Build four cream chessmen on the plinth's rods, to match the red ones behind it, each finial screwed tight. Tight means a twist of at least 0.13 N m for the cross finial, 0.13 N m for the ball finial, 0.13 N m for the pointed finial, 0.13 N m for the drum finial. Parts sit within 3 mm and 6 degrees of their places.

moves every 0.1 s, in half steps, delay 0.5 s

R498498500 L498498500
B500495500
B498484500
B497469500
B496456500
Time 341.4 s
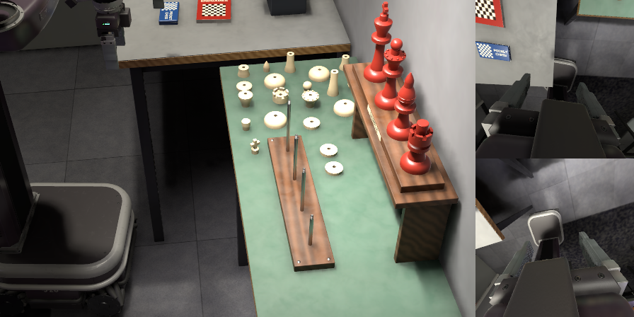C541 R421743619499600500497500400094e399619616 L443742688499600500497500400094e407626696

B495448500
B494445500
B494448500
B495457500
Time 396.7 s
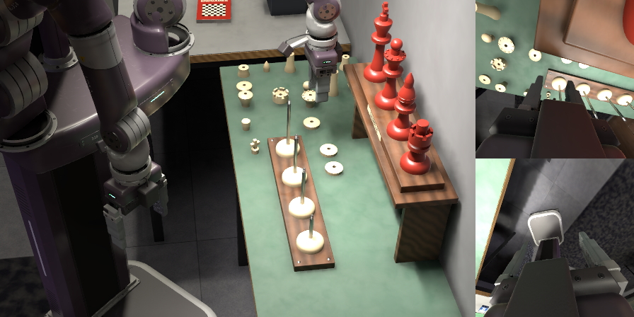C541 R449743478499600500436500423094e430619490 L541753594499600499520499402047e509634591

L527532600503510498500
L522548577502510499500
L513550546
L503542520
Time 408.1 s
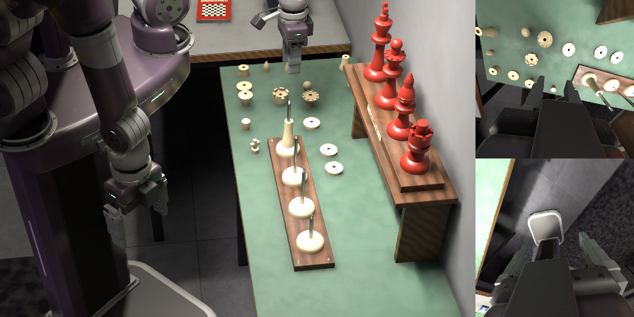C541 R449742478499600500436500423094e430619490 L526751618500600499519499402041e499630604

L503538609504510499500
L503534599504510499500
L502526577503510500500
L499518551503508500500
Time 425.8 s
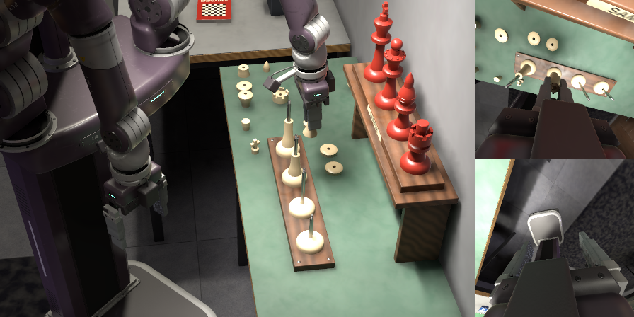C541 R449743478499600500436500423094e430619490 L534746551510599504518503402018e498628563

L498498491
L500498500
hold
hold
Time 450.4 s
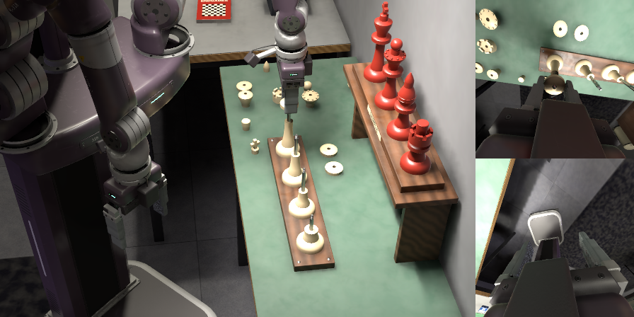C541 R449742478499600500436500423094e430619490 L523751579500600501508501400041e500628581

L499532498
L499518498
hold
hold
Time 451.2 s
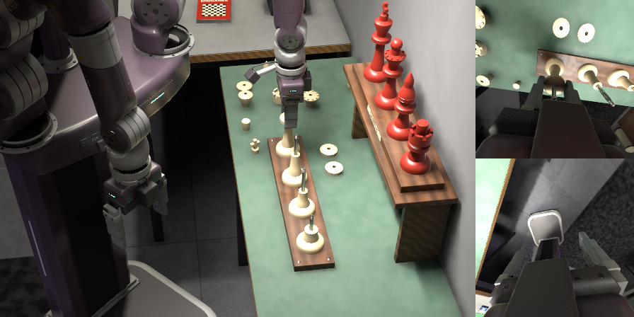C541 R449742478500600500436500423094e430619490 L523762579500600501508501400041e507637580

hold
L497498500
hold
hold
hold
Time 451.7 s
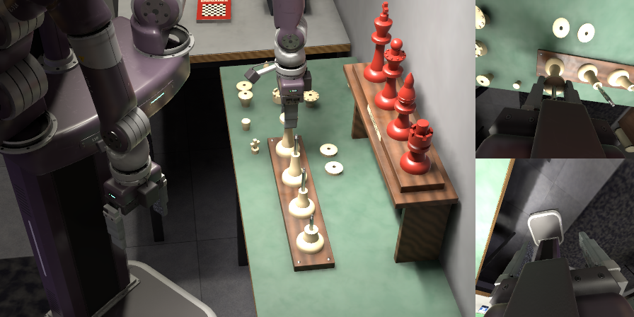C541 R449743478499600500436500423094e430619490 L523762579500600500508500400041e507637580

L498498501500500500516
L497500500
L499502498
L499502498
L497500500
L497484500
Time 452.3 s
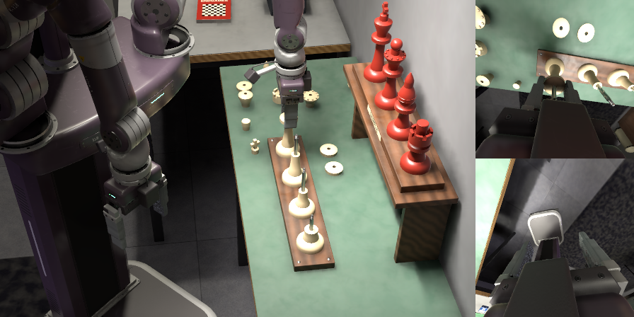C541 R449742478499600500436500423094e430619490 L523762579500600500508500400041e507637580

L497462500
L496432501
L497404502
L491402512500498500500
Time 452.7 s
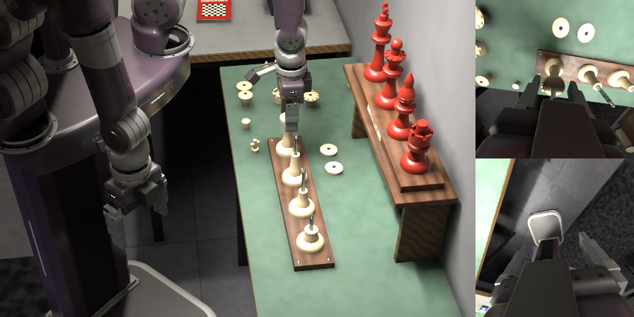C541 R449743478499600500436500423094e430619490 L523763579500600500508500400057e507637580

L485420527500494500500
L480458549498488501500
L472500572500480503500
L466532590501472502500
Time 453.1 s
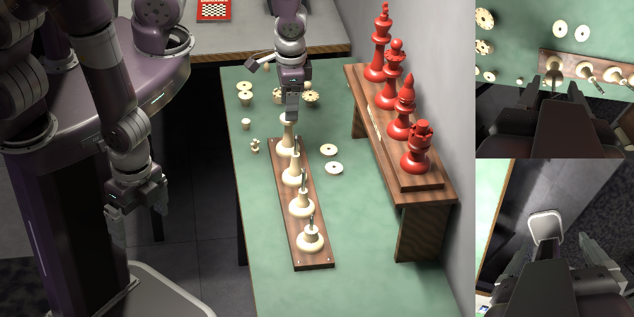C541 R449743478499600500436500423094e430619490 L523752579500600500508500400057e502631580

L460550602501468502500
L457558604503468500500
L455562605503466500503
L455562605503466500500
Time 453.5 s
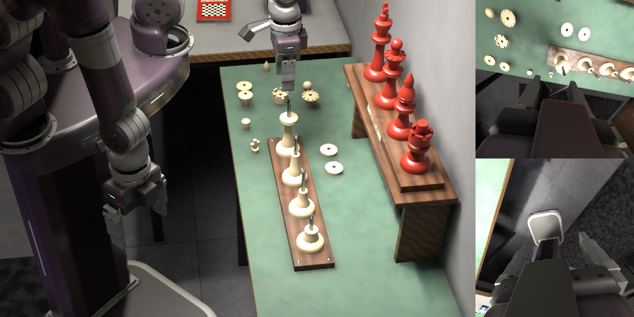C541 R449743478499600500436500423094e430619490 L520739586501600499514499401057e488619585

L455560605503468500500
L455560606503470500500
L455560606503474500500
L456562600503478500500
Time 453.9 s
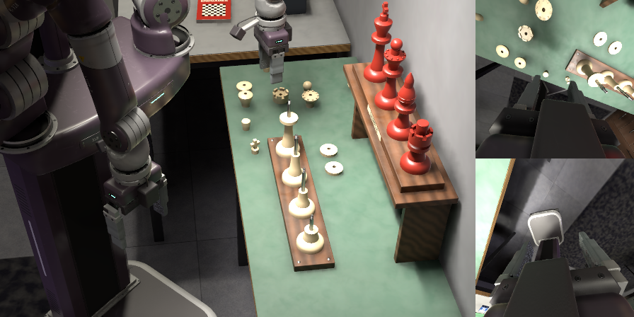C541 R449742478499600500436500423094e430619490 L511752611500600499540499408060e493627603

L459564590503482500500
L468560570503486500500
L481548540
L489530519
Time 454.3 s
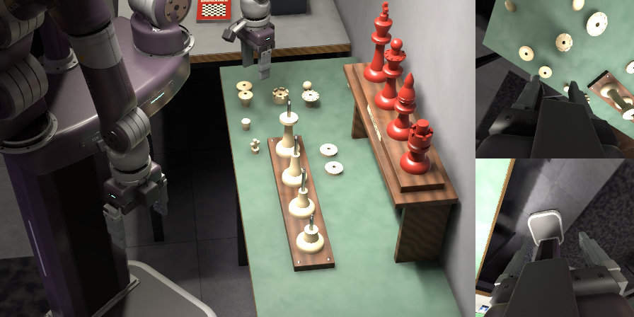C541 R449742478499600500436500423094e430619490 L504763630500600498557499418060e493636618

L494512505503498500500
hold
hold
L499502498
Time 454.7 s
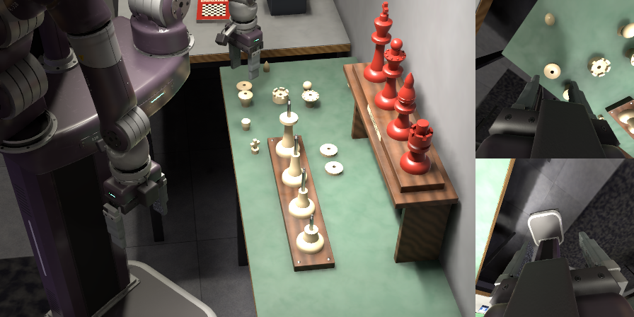C541 R449742479500600500436500423094e430619490 L498776647500600498566499425060e489650634

L499516498
L500530497
L500538497502500499500
Re502500499 L499536496e502536499
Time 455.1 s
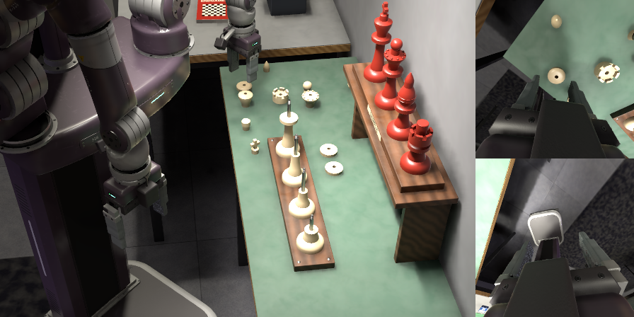C541 R449742478499600500436500423094e430619490 L497779649500600499567500426060e489653637

L499526496e499526496
Re500502500 L499514498e499518496
L499506498e500506497
Le502500499
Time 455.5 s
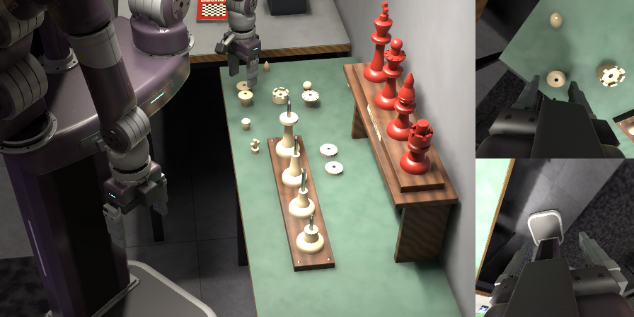C541 R449742479499600500436500423094e430619490 L497784649500600500567500426060e490657638

hold
L497498500500500500476
hold
Re502500499 L499498498e497502492
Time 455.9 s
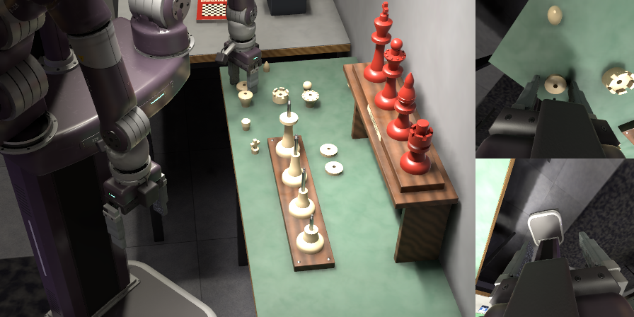C541 R449742478500600500436500423094e430619490 L497789648500600500567500426060e490663638

hold
L500498500
L499498498500500500494
hold
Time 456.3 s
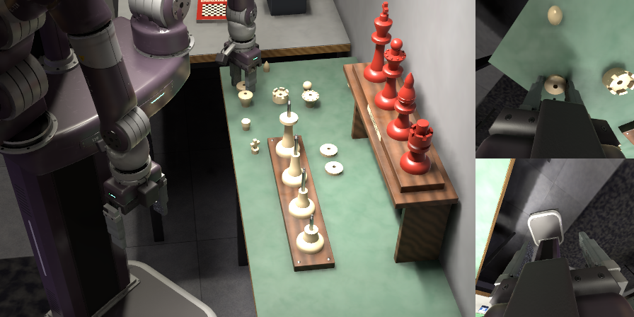C541 R449742479499600500436500423094e430619490 L497790648500600500567500426041e490663638

hold
hold
hold
hold
hold
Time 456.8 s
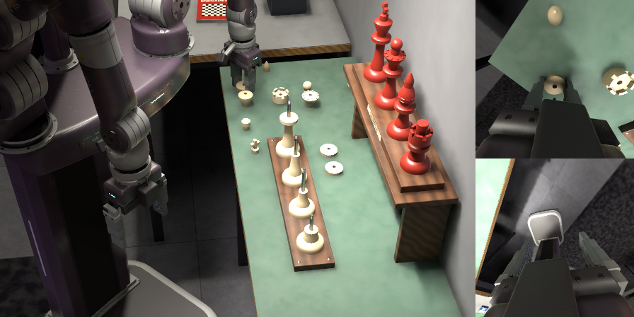C541 R449742479499600500436500423094e430619490 L497790648500600500567500426041e490663637

hold
L499476496
L501450492500502500500
L501422479500504500500
L501406462500504500500
L505406438
L509416417498502501500
L510434399498506501500
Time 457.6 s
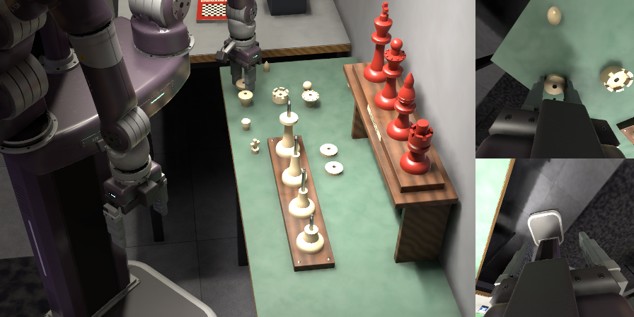C541 R449742479499600500436500423094e430619490 L497786648500600500567500426041e490662636

L513448386497514500500
L517458381497522500500
L518462383498526501500
L523464389498530501500
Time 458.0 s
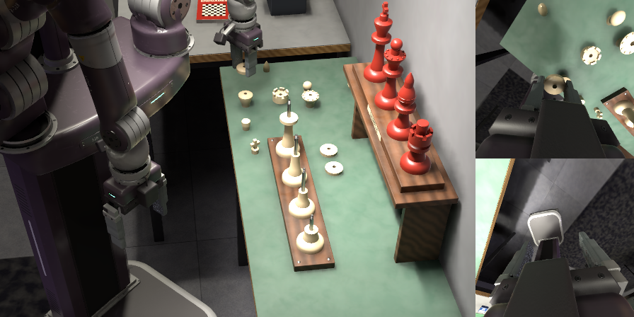C541 R449742478499600500436500423094e430619490 L498765635500600501565501424041e487640622

L528468392497534500500
L532470391494534499500
L538468392496534501500
L546466389496532501500
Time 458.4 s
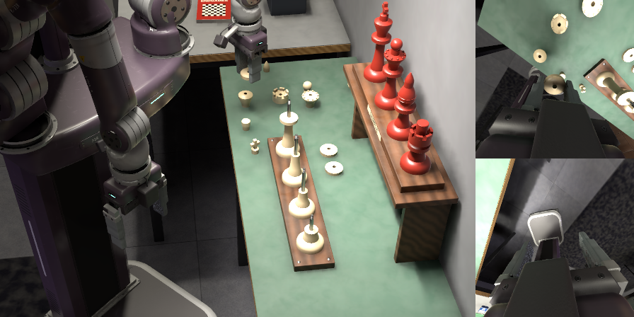C541 R449742478499600500436500423094e430619490 L501755611500600502553502416041e488630602

L551466387496528501500
L554472387496522501500
L557482390497516500500
L549506406496510498500
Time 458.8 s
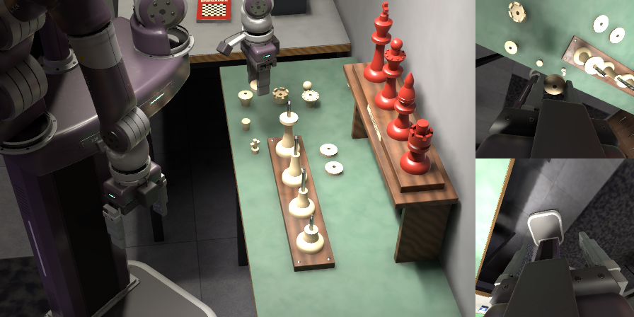C541 R449742478499600500436500423094e430619490 L508748589500600502531502405041e487624586

L536526426
L521538456497502500500
L510538480497502500500
L502524493
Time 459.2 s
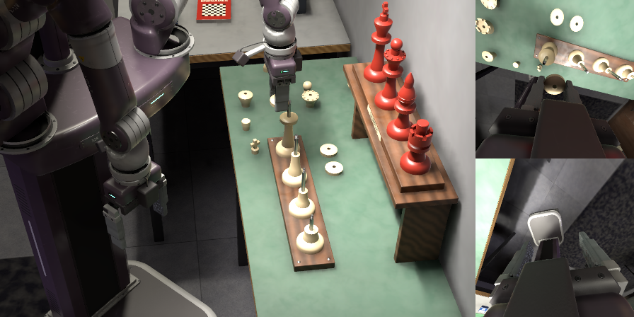C541 R449742478499600500436500423094e430619490 L518743568500600502516502401041e488623577

hold
hold
hold
hold
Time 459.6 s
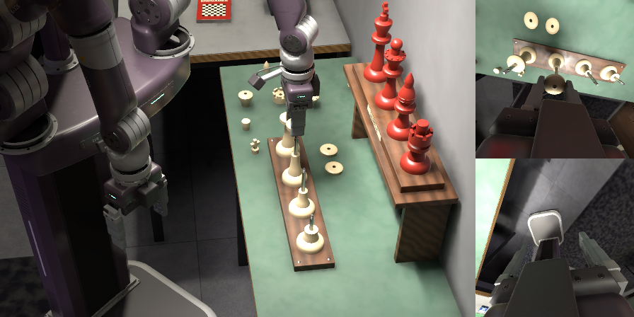C541 R449743478499600500436500423094e430619490 L525749555500600501512501401041e495628567

hold
hold
hold
L498498501
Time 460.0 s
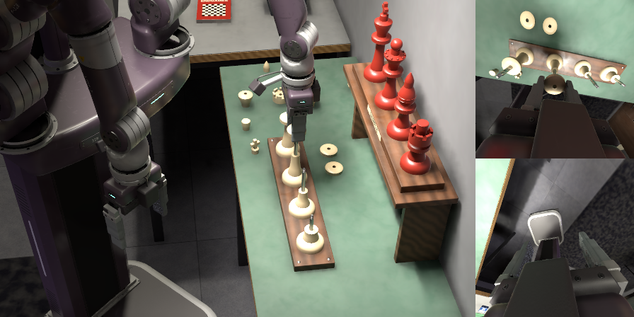C541 R449742478499600500436500423094e430619490 L525751554500600500512500401041e497631566

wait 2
L498500501
L498504504
L498506504
L497508502
L496508501
L497510500
L498508501
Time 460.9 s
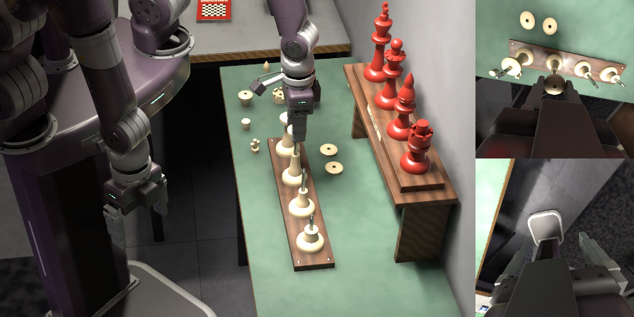C541 R449743478499600500436500423094e430619490 L525751554500600500512500401041e497631566

L498508501
L498506501
hold
hold
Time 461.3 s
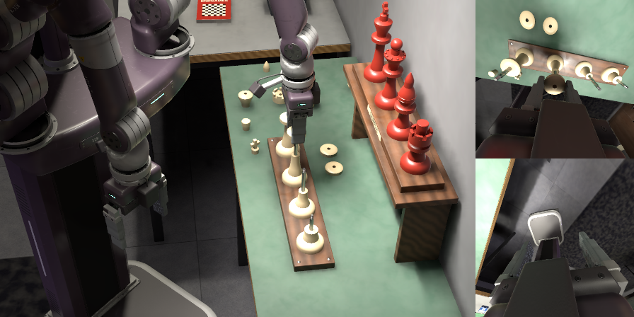C541 R449743478499600500436500423094e430619490 L525753555500600500512500401041e499632566

hold
L498516501
L498532501
L500542503
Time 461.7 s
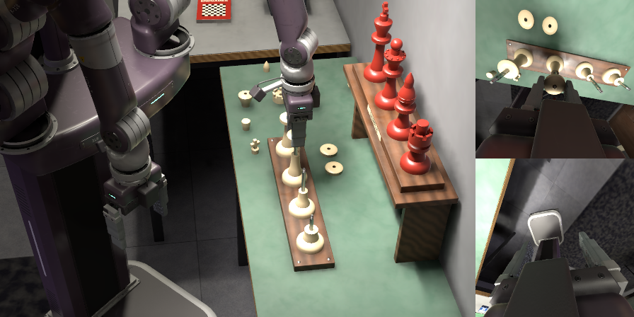C541 R449743478499600500436500423094e430619490 L525755555500600500512500401041e500634565

L498540504
L498530504
L498518504
hold
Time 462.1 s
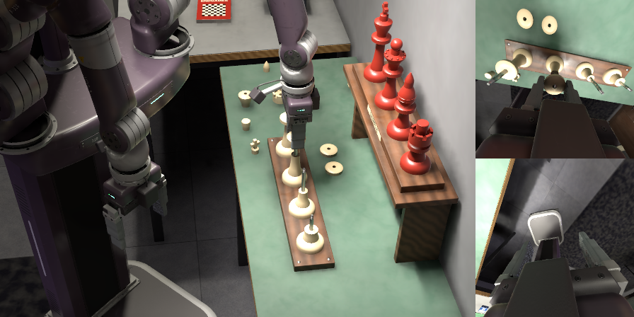C541 R449743478500600500436500423094e430619490 L525758554500600500512500401041e500634565

hold
hold
L498498501500500500500
hold
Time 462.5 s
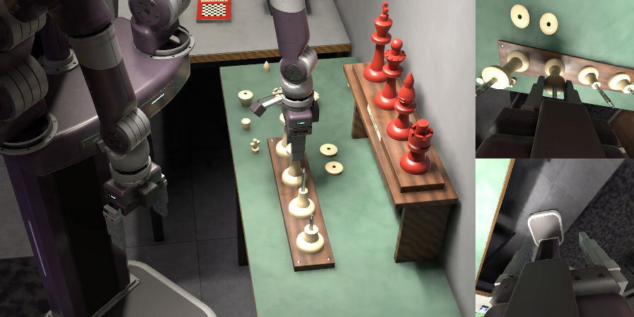C541 R449743478499600500436500423094e430619490 L525765554500600500512500401041e505641563

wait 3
L498498501
hold
hold
L498498501500500500516
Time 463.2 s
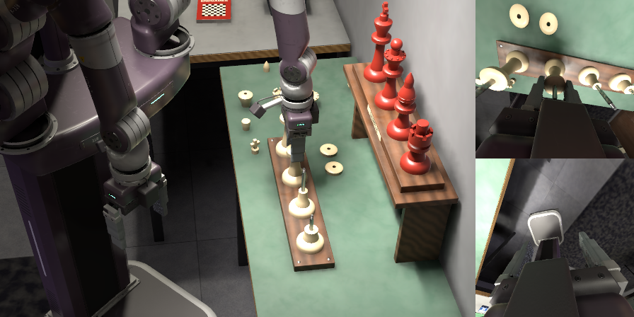C541 R449743478499600500436500423094e430619490 L525766554500600500512500401041e505642563

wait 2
L498498501
L498494501
L498478501
L501460504
L509452508500496500500
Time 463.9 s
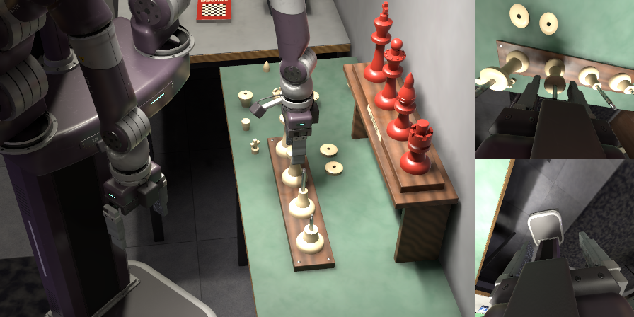C541 R449742478499600500436500423094e430619490 L525766555500600500512500401057e505642563

L521456511500494500500
L536484517502496499500
L548518523501502494500
L558552529499518488500
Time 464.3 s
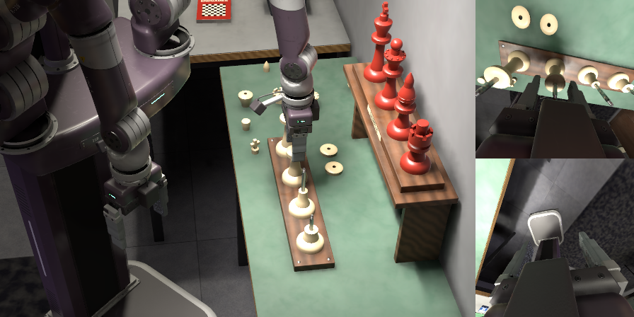C541 R449743478499600500436500423094e430619490 L525763555500600500512500401057e504640564

L562572531498532484496
L559578530501538482500
L551572526503536480500
L536554517502528483500
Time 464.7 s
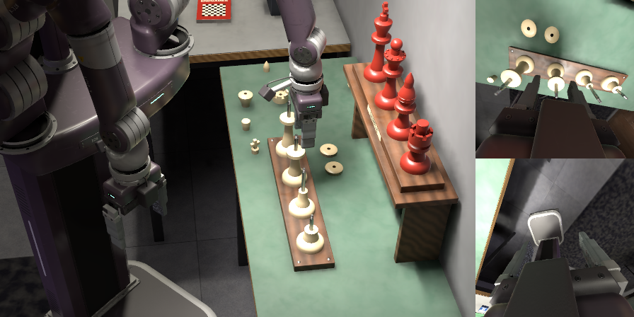C541 R449742478500600500436500423094e430619490 L532757558501600500515500401057e503635567

L521532511501516489500
L511516507501508494500
hold
hold
